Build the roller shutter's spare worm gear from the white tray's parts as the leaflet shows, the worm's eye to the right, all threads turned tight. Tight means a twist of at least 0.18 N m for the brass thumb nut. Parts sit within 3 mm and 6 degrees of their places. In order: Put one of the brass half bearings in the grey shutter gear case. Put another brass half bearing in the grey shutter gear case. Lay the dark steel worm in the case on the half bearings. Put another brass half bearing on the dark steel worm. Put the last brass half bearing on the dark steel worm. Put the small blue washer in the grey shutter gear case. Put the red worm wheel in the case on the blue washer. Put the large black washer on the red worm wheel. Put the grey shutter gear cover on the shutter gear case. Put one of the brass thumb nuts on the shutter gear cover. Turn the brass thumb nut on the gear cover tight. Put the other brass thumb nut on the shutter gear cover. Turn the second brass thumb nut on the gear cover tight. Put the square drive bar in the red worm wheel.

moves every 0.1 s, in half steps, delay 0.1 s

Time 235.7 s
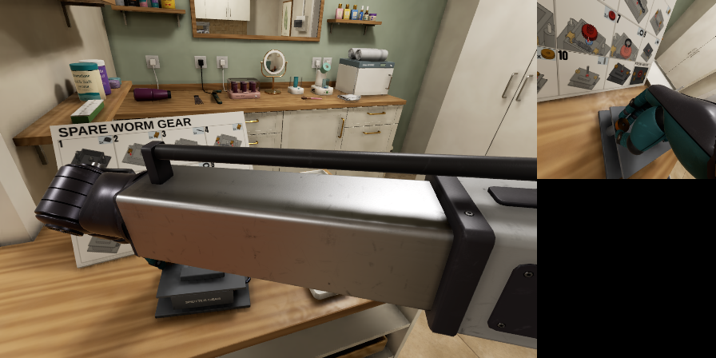C530 R451595343498600500561501579017t515530622i524563623m506561623r492529565l483531556e465542311

R501498503499576497500
R502498501499534497500
hold
Rt502510497i499494499m501496498r500500498
Rt501508498i499495499m501497499
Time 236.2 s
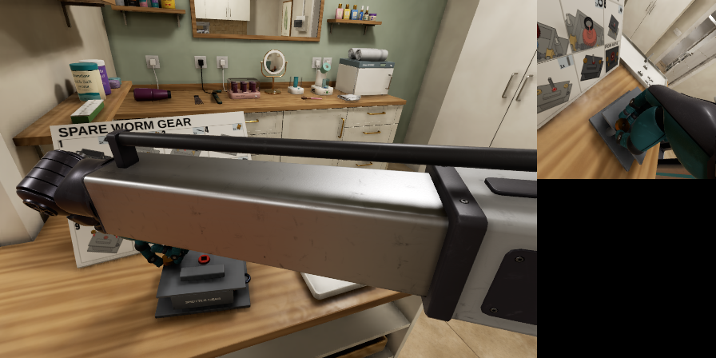C530 R451595343500600500589500546017t514530622i524562623m506561623r492529565l483531556e452543319

Rt501504499i499497499m500498499r500500499
R501498503t499500500i500500499m499500500r500500501
R501498503499484502500t500499500
R501498503499464502500i500501500m500501500
R503498504500436500500t500499500r500500499
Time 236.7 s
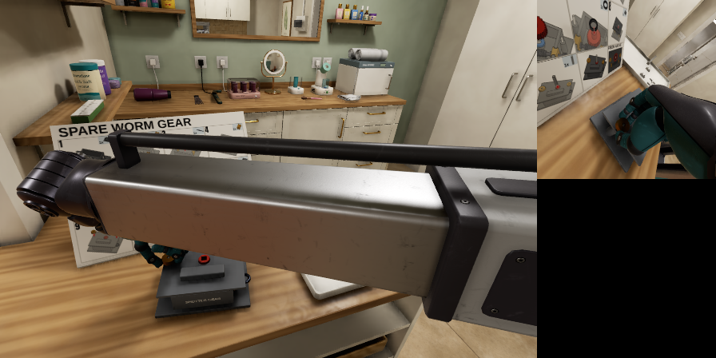C530 R451595343500600500585501553020t514528622i524564622m505563623r492528566l483531557e453543319

R501498503500410500500t500499500i500502501m500502500
R502498501500394500500t500495499i500505500m500505499r500500501l500500501
R504498502502390501500t500491499i500508500m500511499r500501506l500499505
R504498502501390503500t501494500m501509500l500500509
R502498501501390503500t501498500l500499508
